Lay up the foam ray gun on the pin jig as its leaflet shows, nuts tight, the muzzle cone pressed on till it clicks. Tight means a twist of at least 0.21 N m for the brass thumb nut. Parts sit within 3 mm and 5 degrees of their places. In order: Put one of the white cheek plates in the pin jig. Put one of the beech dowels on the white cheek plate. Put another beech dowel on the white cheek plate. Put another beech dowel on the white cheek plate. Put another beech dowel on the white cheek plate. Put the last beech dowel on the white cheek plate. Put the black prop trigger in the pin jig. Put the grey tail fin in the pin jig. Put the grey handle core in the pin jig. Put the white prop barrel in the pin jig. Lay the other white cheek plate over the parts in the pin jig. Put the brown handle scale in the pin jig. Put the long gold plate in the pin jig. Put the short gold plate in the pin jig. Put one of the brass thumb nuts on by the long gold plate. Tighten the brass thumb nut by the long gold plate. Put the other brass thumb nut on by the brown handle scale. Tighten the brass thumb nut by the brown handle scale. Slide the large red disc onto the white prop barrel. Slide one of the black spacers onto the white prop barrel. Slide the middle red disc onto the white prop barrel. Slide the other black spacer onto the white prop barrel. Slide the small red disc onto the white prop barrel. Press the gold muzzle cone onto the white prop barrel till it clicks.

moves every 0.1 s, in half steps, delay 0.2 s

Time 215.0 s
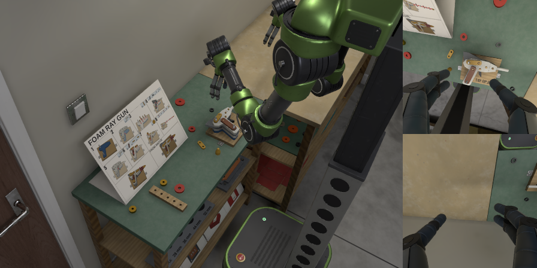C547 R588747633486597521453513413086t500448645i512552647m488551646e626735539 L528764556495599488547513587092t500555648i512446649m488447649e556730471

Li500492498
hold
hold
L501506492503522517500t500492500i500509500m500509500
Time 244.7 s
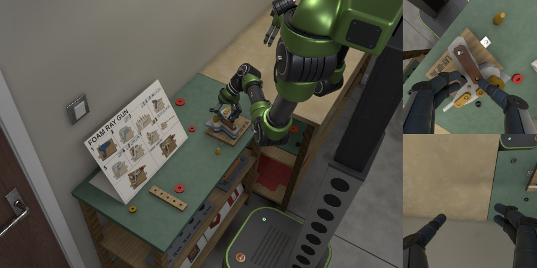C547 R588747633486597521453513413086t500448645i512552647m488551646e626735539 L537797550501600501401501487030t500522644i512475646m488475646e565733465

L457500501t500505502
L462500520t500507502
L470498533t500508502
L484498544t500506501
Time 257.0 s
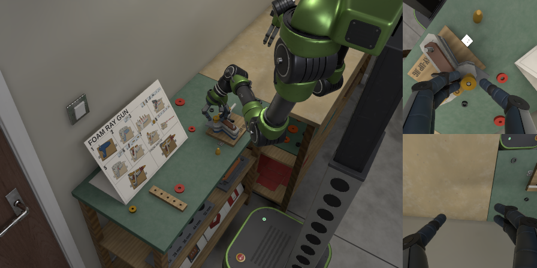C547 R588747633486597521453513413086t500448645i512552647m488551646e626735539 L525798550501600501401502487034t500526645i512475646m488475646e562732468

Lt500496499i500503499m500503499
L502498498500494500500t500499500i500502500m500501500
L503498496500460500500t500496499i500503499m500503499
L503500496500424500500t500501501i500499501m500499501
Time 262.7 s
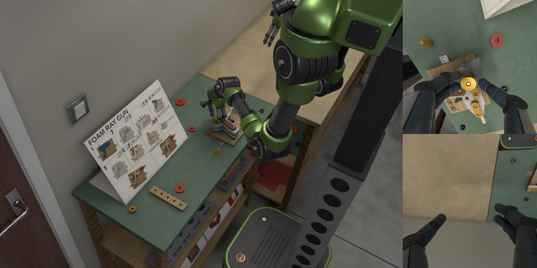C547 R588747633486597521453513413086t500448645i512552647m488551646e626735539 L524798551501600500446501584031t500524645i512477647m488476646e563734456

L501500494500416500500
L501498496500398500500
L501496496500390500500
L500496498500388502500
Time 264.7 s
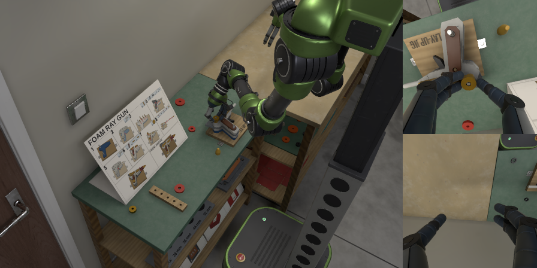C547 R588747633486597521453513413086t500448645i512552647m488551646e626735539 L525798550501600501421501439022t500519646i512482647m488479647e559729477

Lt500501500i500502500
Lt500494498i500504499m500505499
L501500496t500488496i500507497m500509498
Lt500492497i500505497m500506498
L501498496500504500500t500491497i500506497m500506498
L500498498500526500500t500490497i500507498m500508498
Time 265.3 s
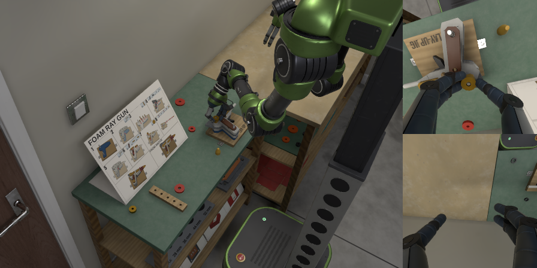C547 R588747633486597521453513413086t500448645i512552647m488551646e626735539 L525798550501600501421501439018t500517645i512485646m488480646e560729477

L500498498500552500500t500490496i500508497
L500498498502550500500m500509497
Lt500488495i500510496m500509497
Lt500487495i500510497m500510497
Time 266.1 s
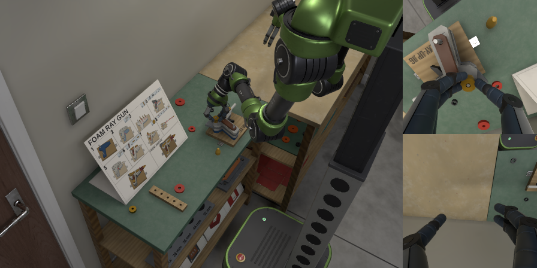C547 R588747633486597521453513413086t500448645i512552647m488551646e626735539 L525798549501600501408502461015t500516645i512487646m488481646e561731472

L499498504500578500500
L499498504500606500500
L499498506502616500500
L501498506504620501500i500504499m500512496
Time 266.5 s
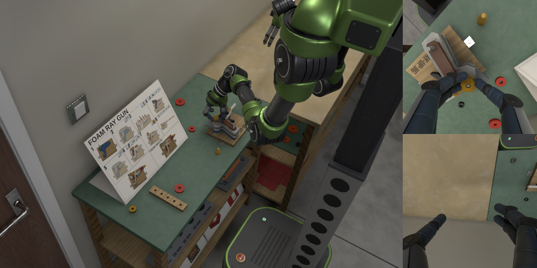C547 R587747632486597522453513413086t500448645i512552647m488551646e626735539 L525798549502600500400502494015t500516645i512489645m488480646e562732467

L503498509504620501500i500503499m500514495
L506498513504620501500i500503499
L507498509504614503500i500503499
L507496507504580503500t500487495i500505498m500512496
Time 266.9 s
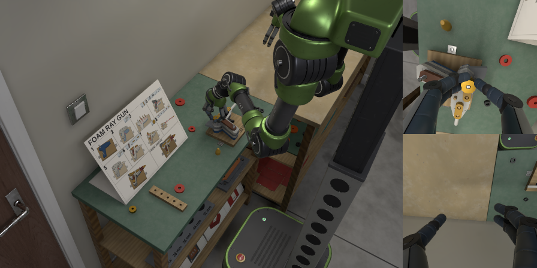C547 R587747632486597522453513413086t500448645i512552647m488551646e626735539 L524798550502600498420503560013t500516644i512491644m488480646e563734458

L507496505504544501500i500507497
hold
L506498501
Lt500487495i500511495
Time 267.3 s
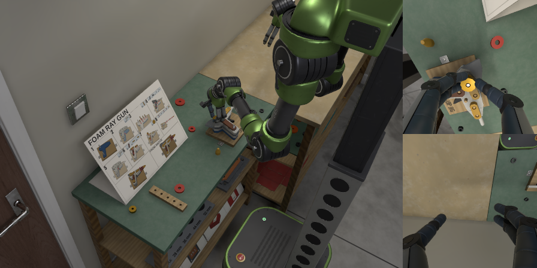C547 R588747633486597522453513413086t500448645i512552647m488551646e626735539 L524798551500600499445501584016t500517645i512488645m488480646e563734456

hold
Lt500493498i500506498m500506498
Lt500499500i500500501m500500501
Lt500501500i500498500m500498500
Lt500503500i500497500m500498500
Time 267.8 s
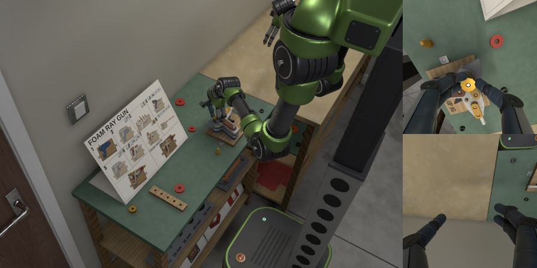C547 R587747633486597522453513413086t500448645i512552647m488551646e626735539 L524798551500600499446501584018t500517645i512487646m488479647e563734456

Lt500504499i500497499m500497499
Li500497500m500497500
Lt500502500m500499500
Li500498500m500501500
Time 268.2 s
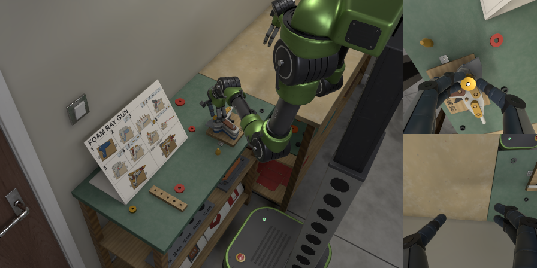C547 R588747633486597521453513413086t500448645i512552647m488551646e626735539 L524798551501600499446501584025t500521644i512483645m488476646e563734456

L501496496
L501488496
L501476496
L503468496t500501500i500497500
L502470498i500497501
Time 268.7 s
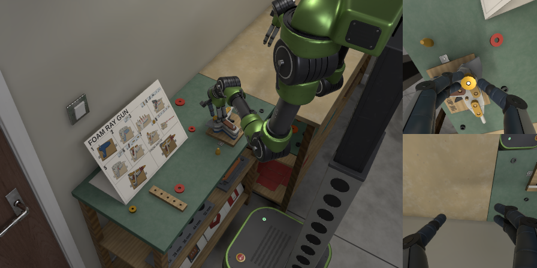C547 R588747633486597521453513413086t500448645i512552647m488551646e626735539 L524797551501600500446501584026t500522645i512481645m488477647e563734455

Lt500502501i500497501
L500490498i500498501
L500496498
Li500499500
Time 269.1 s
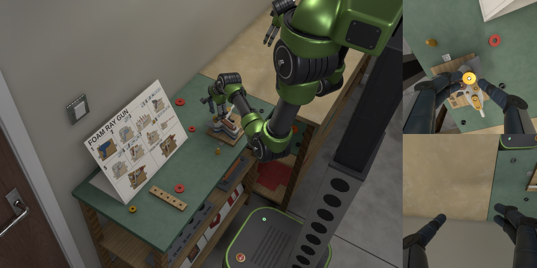C547 R588747633486597521453513413086t500448645i512552647m488551646e626735539 L525793551501600499446501584029t500524645i512478646m488477647e564735455

Li500499500
L499498496t500504500i500496500m500496500
L492484486500494500500i500496500
L483474471500486500500m500497500
L461478442500476500500
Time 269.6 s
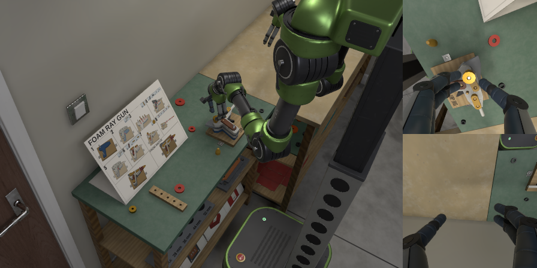C547 R588747633486597521453513413086t500448645i512552647m488551646e626735539 L524792551501600499445501584036t500527646i512475647m488474647e564735455

L440492414500468500500
L425506396500464500500
L420514389500462500500
L418518386500460502500
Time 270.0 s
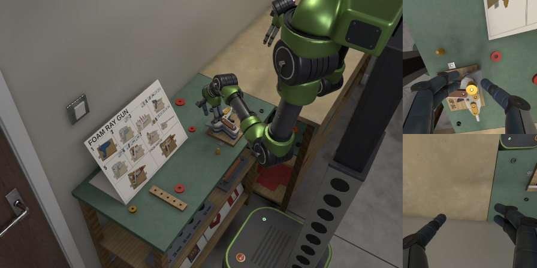C547 R588747633486597521453513413086t500448645i512552647m488551646e626735539 L515790539502600500432501573038t500528646i512473647m488473647e565735448

L418522386498460502500
L418522386498458502500
L420522389498456502500
L422522391500454502500
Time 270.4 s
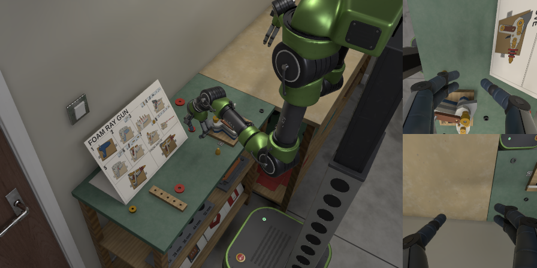C547 R588747633486597521453513413086t500448645i512552647m488551646e626735539 L501794519502600500417502555038t500528646i512473647m488473647e569735442

L425522394500454502500
L427520396498454502500
L426518398498454502500
L426518398497454504500
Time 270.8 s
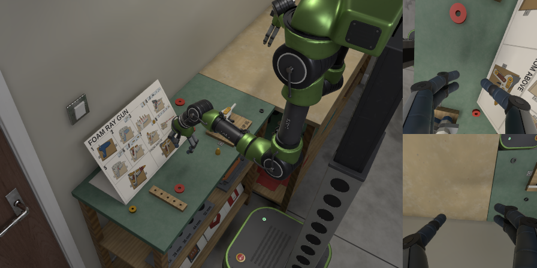C547 R588747633486597521453513413086t500448645i512552647m488551646e626735539 L488797501502600500405502531038t500528646i512473647m488473647e571735441

L425516397497454504500
L423518393498454502500
L420518391498456502500
L418518388498456502500
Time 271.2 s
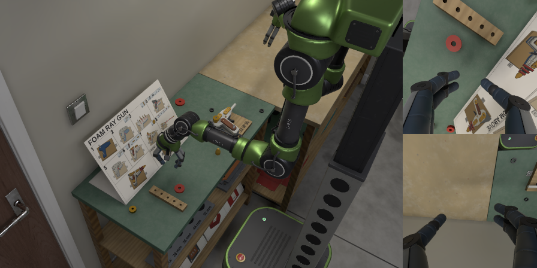C547 R588747633486597521453513413086t500448645i512552647m488551646e626735539 L475801484501600500400501504038t500528646i512473647m488473647e568735443

L418518388498458502500
L418518386498460502500
L420520389500462502500
L426520398500466502500
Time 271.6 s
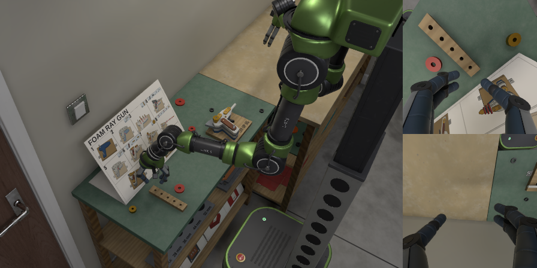C547 R587747633486597521453513413086t500448645i512552647m488551646e626735539 L461804465501600500402501479038t500528646i512473647m488473647e560735446

L434520411498470502500
L448522428498474502500
L461522444498476502500
L478514466498482502500
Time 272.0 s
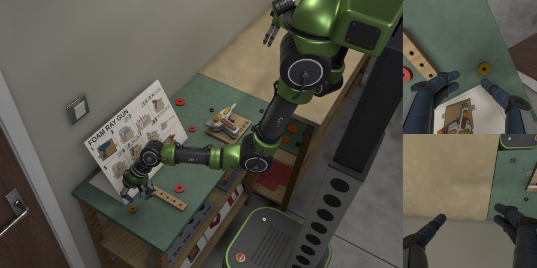C547 R587747632486597522453513413086t500448645i512552647m488551646e626735539 L449808449501600500408501461038t500528646i512473647m488473647e549733446

L489506484
hold
hold
hold
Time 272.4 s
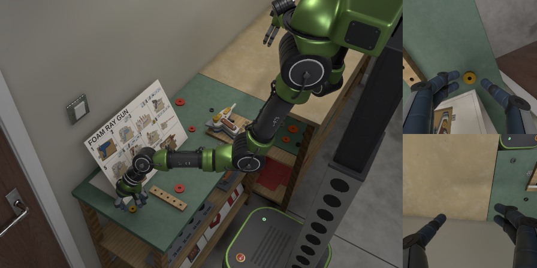C547 R587747632486597522453513413086t500448645i512552647m488551646e626735539 L446810444500600499411500454038t500528646i512473647m488473647e545732445

hold
L502498500
L502498502
hold
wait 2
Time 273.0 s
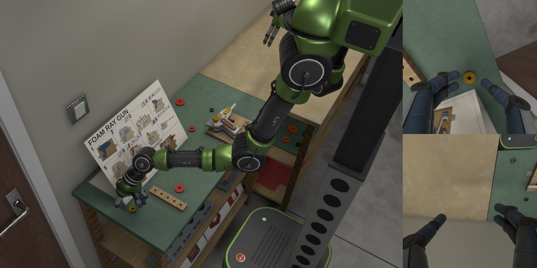C547 R587747632486597522453513413086t500448645i512552647m488551646e626735539 L446810445500600499411500454038t500528646i512473647m488473647e545732446

L502516502502500500500
L500532502
L500538502
L500530500
L502518500
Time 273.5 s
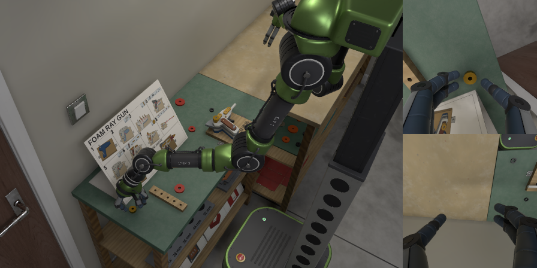C547 R587747632486597522453513413086t500448645i512552647m488551646e626735539 L446813445500600500411500454038t500528646i512473647m488473647e543732446

hold
hold
hold
Lt500495500i500504500m500504500
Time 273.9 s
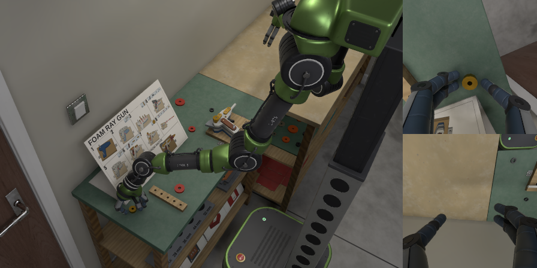C547 R587747632486597522453513413086t500448645i512552647m488551646e626735539 L446817445500600500411500454038t500528646i512473647m488473647e543732446

Lt500494500i500505500m500505500
Lt500494500i500505500m500505500
Lt500494500i500505500m500505500
Lt500494500i500505500m500505500
Lt500494500i500505500m500505500
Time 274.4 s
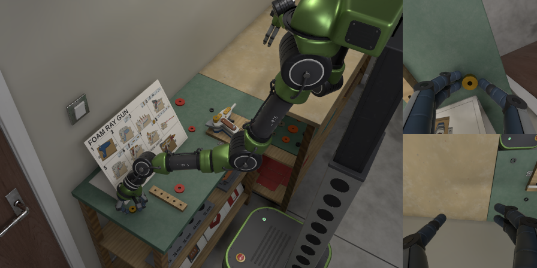C547 R587747632486597522453513413086t500448645i512552647m488551646e626735539 L446817445500600500411500454027t500522646i512478647m488478647e543732446

Lt500497500i500505500m500505500
Lt500500499i500502500m500500499
Lt500493497i500503498m500504498
Lt500488495i500506497m500507497
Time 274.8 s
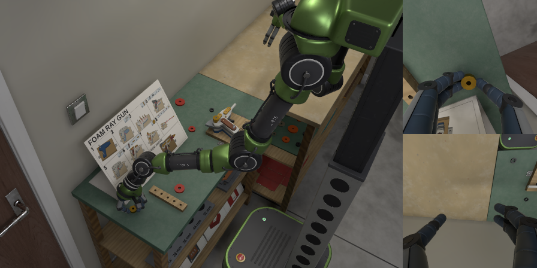C547 R587747632486597522453513413086t500448645i512552647m488551646e626735539 L446817445500600500411500454020t500519646i512482647m488481647e543732446

Lt500485495i500509497m500511497
L500492498i500510497
L500482498t500488496
L502472500i500511496m500511496
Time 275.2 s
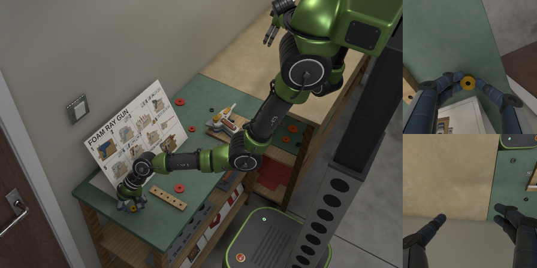C547 R587747632486597522453513413086t500448645i512552647m488551646e626735539 L446817445500600500411500454017t500516645i512482646m488481646e543732446

L502466500
L502472500
hold
hold
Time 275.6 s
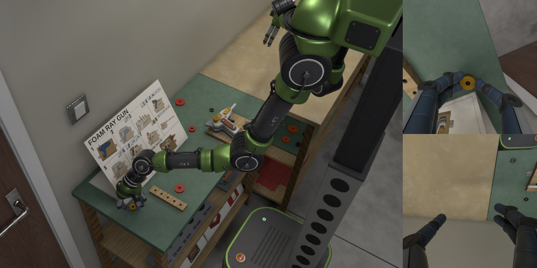C547 R587747632486597522453513413086t500448645i512552647m488551646e626735539 L446812445500600500411500454017t500516645i512482646m488482646e544732446

hold
hold
L520484516
L540470536500498500500
L571466561500496500500
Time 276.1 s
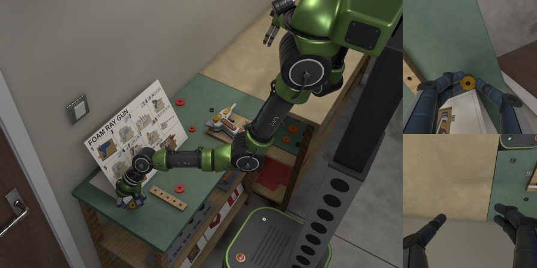C547 R587747632486597522453513413086t500448645i512552647m488551646e626735539 L446811446500600500411500454017t500516645i512482646m488482646e545733446

L591470581500496500500
L603474595500496500500
L604476599500496498500
L602478603502494498500
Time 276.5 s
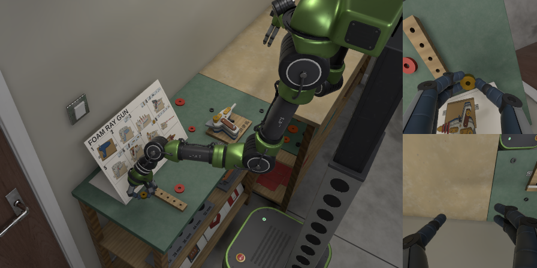C547 R588747632486597522453513413086t500448645i512552647m488551646e626735539 L460805458500600500412500452017t500516645i512482646m488482646e558735446

L599478605502494498500
L597478604
L597476606500496498500
L597474608500494498500
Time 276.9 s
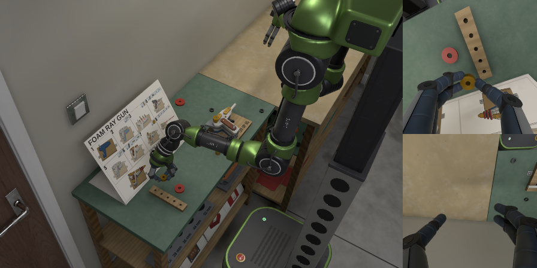C547 R587747633486597522453513413086t500448645i512552647m488551646e626735539 L477802476500600500414500449017t500516645i512482646m488482646e567735444

L597472608500494498500
L597472608502494498500
L597472606502494498500
L599474605503494496500
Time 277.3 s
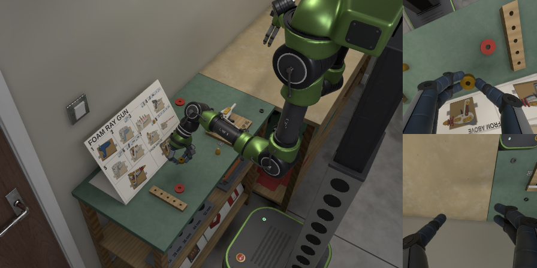C547 R588747633486597522453513413086t500448645i512552647m488551646e626735539 L493797495500600500415499447017t500516645i512482646m488482646e568735443

L604476603501494496500
L606478602501494496500
L608482600500494498500
L611486597
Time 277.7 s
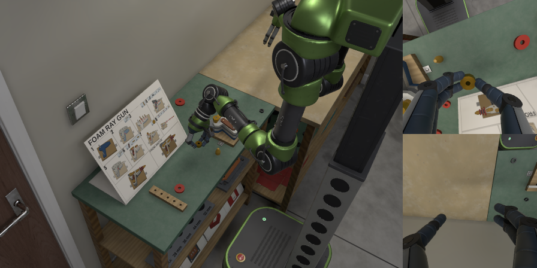C547 R587747633486597522453513413086t500448645i512552647m488551646e626735539 L510793513500600500418500443017t500516645i512482646m488482646e566735447

L614490593500496498500
L614496589501496496500
L610502582501496496500
L594510567501496496500
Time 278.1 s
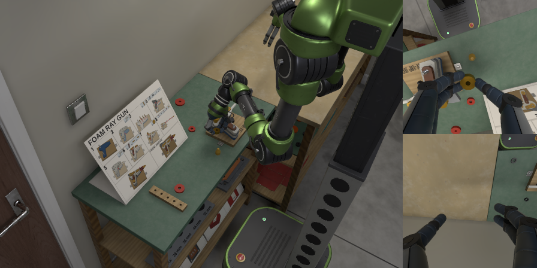C547 R588747633486597522453513413086t500448645i512552647m488551646e626735539 L529791529500600500419500441017t500516645i512482646m488482646e565735456

L574514552502496498500
L547510531
hold
L508500503
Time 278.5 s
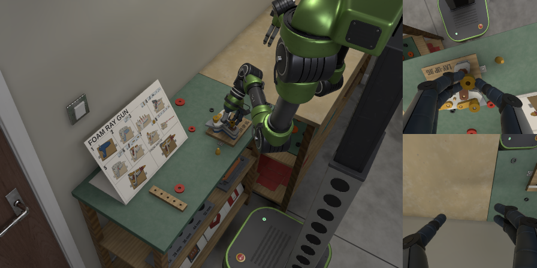C547 R588747633486597521453513413086t500448645i512552647m488551646e626735539 L543793539501600500420501440017t500516645i512482646m488482646e566733463

L502500498500500498500
hold
hold
L500498498
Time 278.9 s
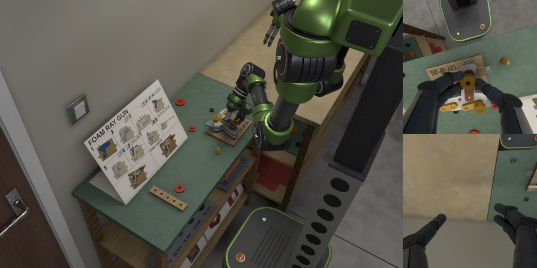C547 R588747633486597521453513413086t500448645i512552647m488551646e626735539 L544794540502600501420502439017t500516645i512482646m488482646e566733464

hold
hold
L499498496
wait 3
L500502498
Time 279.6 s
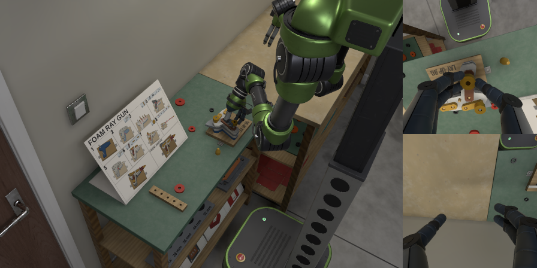C547 R588747633486597521453513413086t500448645i512552647m488551646e626735539 L543794539502600501420502439017t500516645i512482646m488482646e566733464

L500508498
L500510498
L500510498
hold
